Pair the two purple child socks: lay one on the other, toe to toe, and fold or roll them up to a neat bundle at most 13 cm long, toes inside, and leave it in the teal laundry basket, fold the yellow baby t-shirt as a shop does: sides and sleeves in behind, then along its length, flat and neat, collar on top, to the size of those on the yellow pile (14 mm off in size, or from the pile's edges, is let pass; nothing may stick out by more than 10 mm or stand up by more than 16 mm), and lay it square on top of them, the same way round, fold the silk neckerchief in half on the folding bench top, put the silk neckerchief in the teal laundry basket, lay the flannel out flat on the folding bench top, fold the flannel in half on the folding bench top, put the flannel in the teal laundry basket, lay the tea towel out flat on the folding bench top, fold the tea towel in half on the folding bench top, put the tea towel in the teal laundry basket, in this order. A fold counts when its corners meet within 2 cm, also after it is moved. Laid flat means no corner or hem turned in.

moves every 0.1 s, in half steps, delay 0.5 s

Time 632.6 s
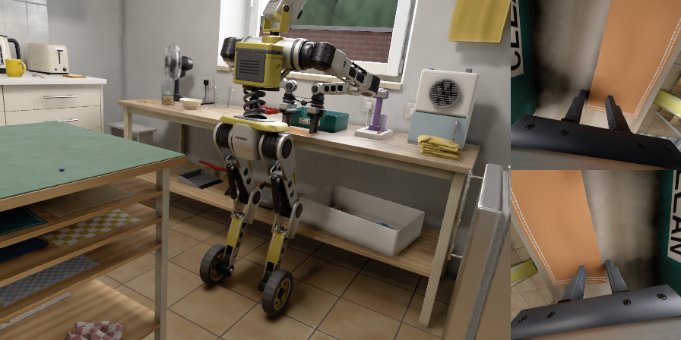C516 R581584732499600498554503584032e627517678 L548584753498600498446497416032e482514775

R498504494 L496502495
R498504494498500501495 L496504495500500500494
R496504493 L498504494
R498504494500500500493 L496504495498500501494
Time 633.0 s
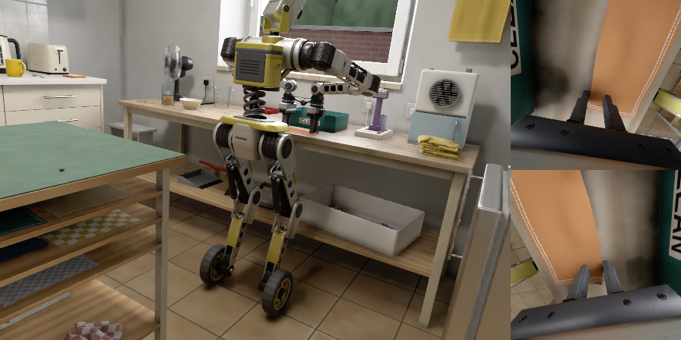C516 R581584731499600498554502584023e627517678 L548584752499600498446498416023e481515775

R498504494 L496504495
R496504495 L496506495
R496504495 L496506495
hold
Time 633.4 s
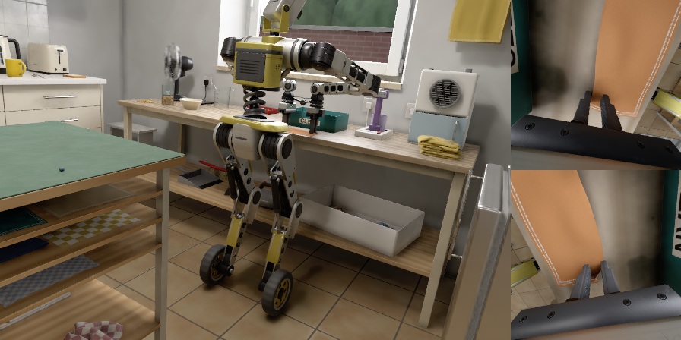C516 R581584730499600498554503584020e628517677 L547584752499600498446498416019e481515775

R500504497498500501506 L497506497500500500496
L499506498500500500508
hold
hold
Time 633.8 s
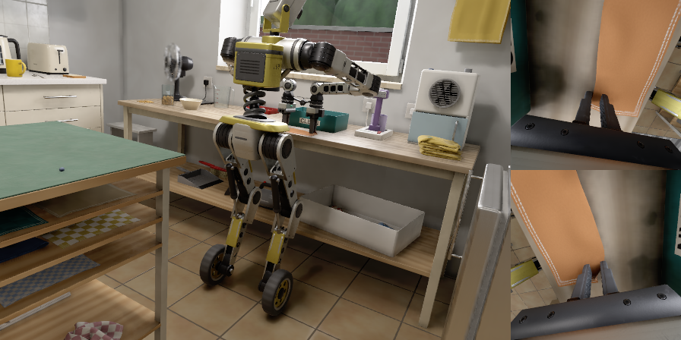C516 R580584730499600499554502584018e628517677 L547584751499600498446497416016e480515775

hold
hold
R500504497499500498490 L497506497500500500492
R499504496 L496506495
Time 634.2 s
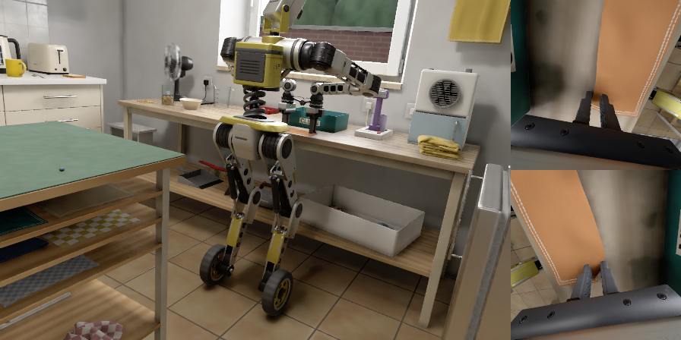C516 R580584730498600498554502584018e628517677 L547584751499600498446498416016e480515775

R498504494 L496506495
R498506494498500501493 L493508495500500503494
R498506494498500501493 L493508495498500501494
R498506494 L493510495498500501495
L495510497498500501495
hold
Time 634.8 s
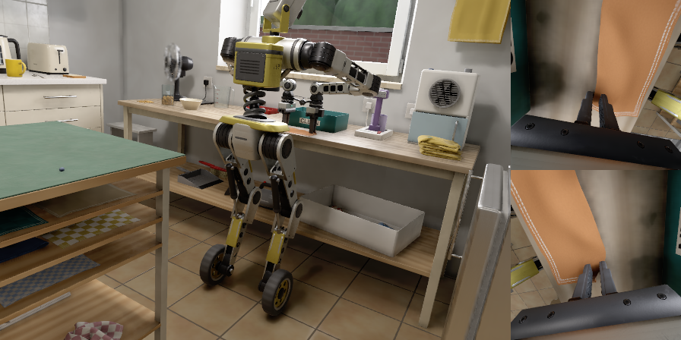C516 R580584729499600499554502584015e628517677 L547583750500600498446498416012e480515775

hold
hold
hold
hold
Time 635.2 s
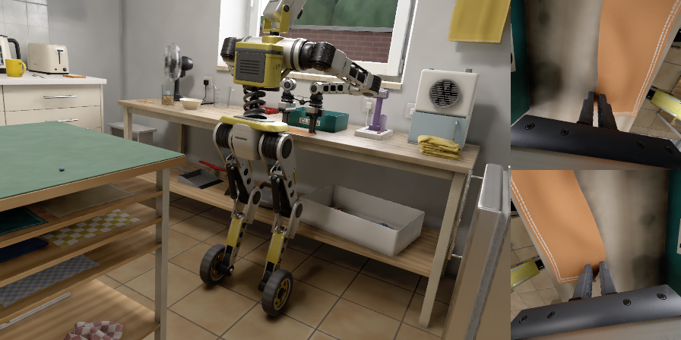C516 R579583729499600499553502584014e628517677 L547583750500600498446498416008e480514775

hold
R500506497 L494510500
R500504497 L496508498
R500502497 L497506500501500502500
R500502497 L498504501
R502502499 L498502501
R502502499 L500500503
R502504499499502498500 L500502503502500499500
R502504499 L500504503502500499490
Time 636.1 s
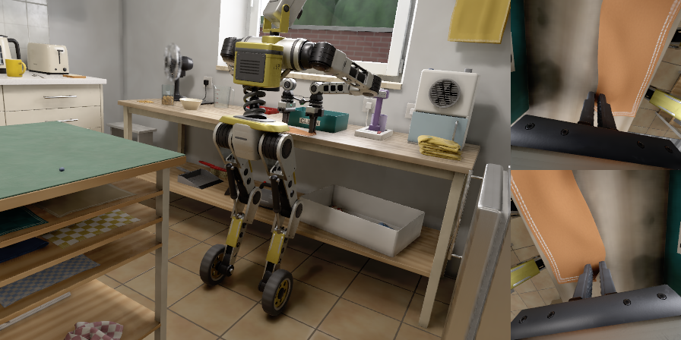C516 R579583729499600499553502585013e628517677 L547582749499600497446498416007e480514775

R502504499500500500500
hold
hold
R502506499499500498490
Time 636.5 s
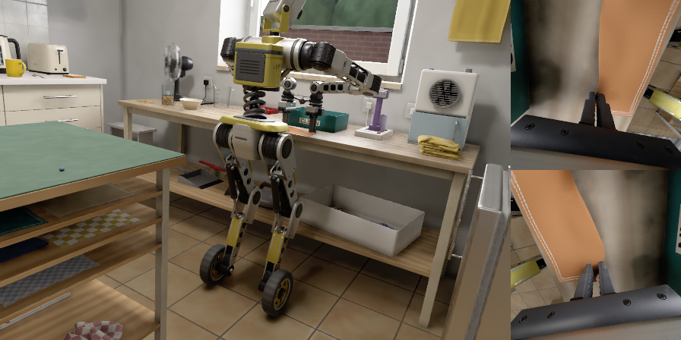C516 R579582729499600499554502584011e628517677 L547582749499600498446498416004e480514775

hold
hold
hold
hold
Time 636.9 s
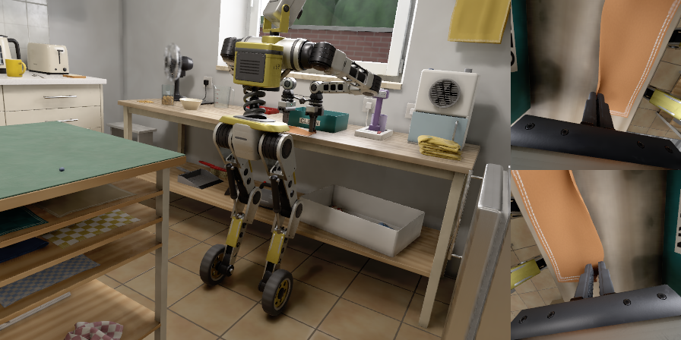C516 R579582729499600499554501584011e628517677 L547581749500600498446498416002e480514775

hold
hold
R503506495 L500502503
R500502494 L500498503
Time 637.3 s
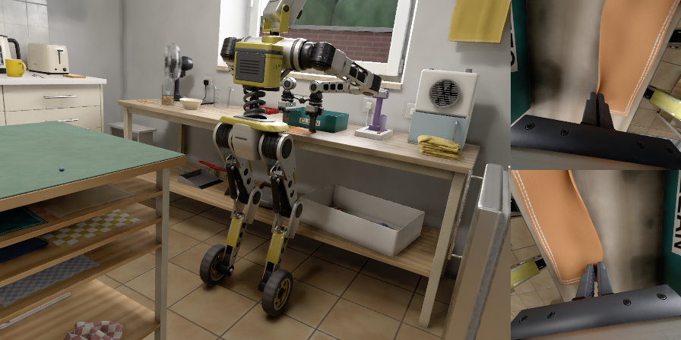C516 R579582729499600500553500585007e628516677 L547581749500600498446498416002e480514775

R500500494 L498496501
R503498495 L498492501503500500500
R503494497499500498500 L498490501
R504492499 L500490503
R503490500502500499500 L498490504
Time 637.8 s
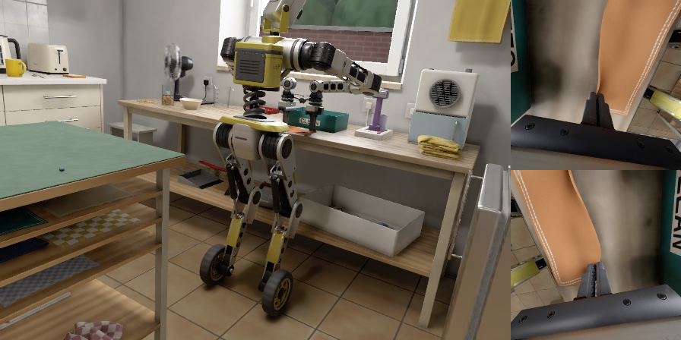C516 R579581729499600500554501584002e628516677 L547581749500600498446498416002e480514775

R504490499 L498490501
R503494497 L498494501503500500500
hold
hold
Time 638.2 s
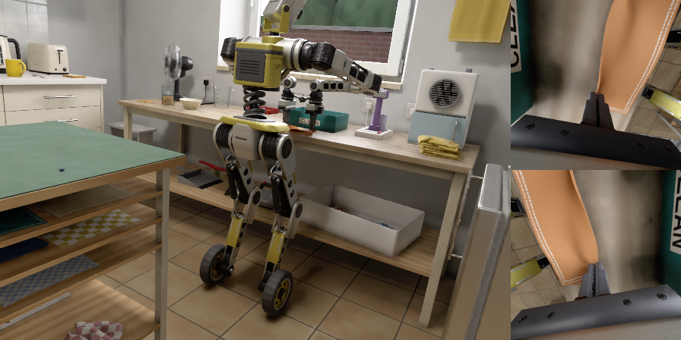C516 R579579729499600500553501585002e628516677 L547579749500600499446499416002e480513775

hold
R503486503 L498486504
R501472507 L499470508
R501458510 L499458514
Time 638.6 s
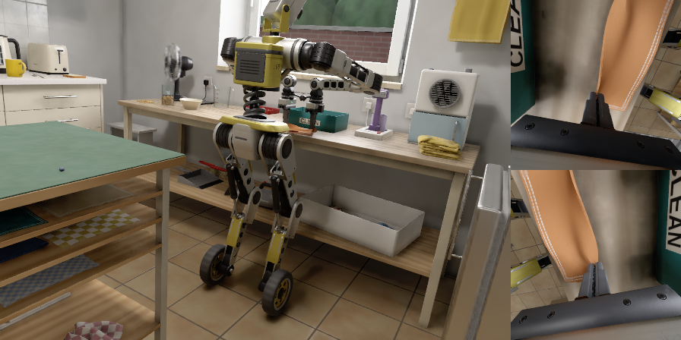C516 R579578729499600501554500584002e629515676 L547578749500600500446500416002e480513775

R500452513 L499452514
R503452513 L502452514
R506454516 L506454516e502470506
R511458519 L511458519
R515462524 L515460524
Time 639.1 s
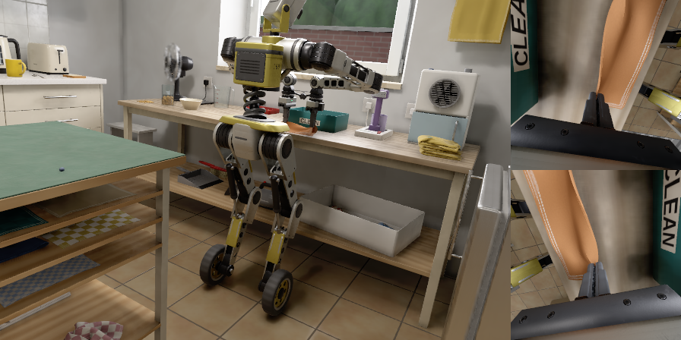C516 R579573730499600500554500584002e629513678 L547573750500600500446500416002e480510776

R519464529 L517464530
R523466533 L521466534
R524474537 L524474540
R526484540 L525484542
